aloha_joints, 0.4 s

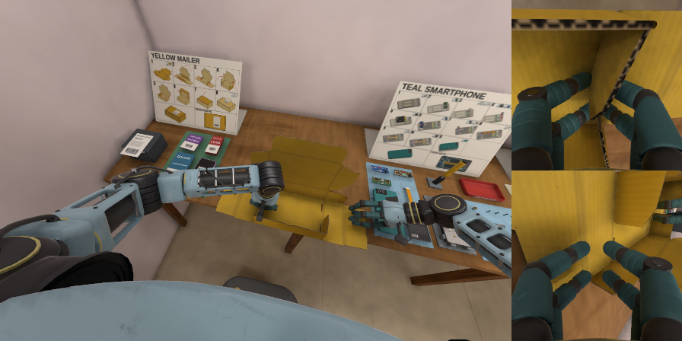R joints 24 66 -52 86 125 -60 -99, 419 -253 39, 4 77 -64, 3 64 77, 13, tips 19 -14 131, 19 14 132, -19 14 131, -19 -14 131. L joints 47 23 -78 100 41 -92 -20, 414 54 15, 15 8 -99, 4 100 8, 0, tips 19 3 129, 19 -11 128, -19 -5 127, -19 10 129. Torso joints 742. Base. Head 12 55. Camera 126 21 629, 56 12 -82, 21 -98 0
[0.821, 0.396, -1.366, 1.737, 0.709, -1.602, -0.350, 0.00, 0.019, 0.003, 0.129, 0.019, -0.011, 0.128, -0.019, -0.005, 0.127, -0.019, 0.010, 0.129, 0.427, 1.157, -0.903, 1.504, 2.188, -1.051, -1.731, 0.11, 0.019, -0.014, 0.131, 0.019, 0.014, 0.132, -0.019, 0.014, 0.131, -0.019, -0.014, 0.131, 0.742, 0.000, 0.000, 0.000, 0.209, 0.959]

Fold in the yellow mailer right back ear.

[0.805, 0.397, -1.388, 1.721, 0.669, -1.564, -0.337, 0.00, 0.018, -0.002, 0.129, 0.019, -0.004, 0.125, -0.019, 0.003, 0.123, -0.019, -0.001, 0.124, 0.718, 0.808, -0.929, 1.000, 2.043, -1.271, -1.745, 0.11, 0.019, -0.014, 0.131, 0.019, 0.014, 0.132, -0.019, 0.015, 0.131, -0.019, -0.014, 0.130, 0.741, 0.000, 0.000, 0.000, 0.208, 0.959]
